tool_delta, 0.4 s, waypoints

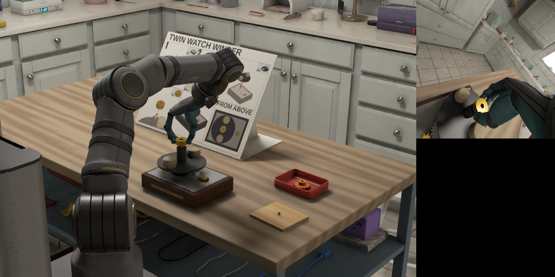R -61 604 1521, 0 100 0, -94 0 33, 22, tips 12 22 104, 20 57 105, 5 56 104. Base. Camera 732, 0 37 93, 100 0 0

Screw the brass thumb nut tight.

R501501499500500613484t504529489i498486495m500488495 B500500500
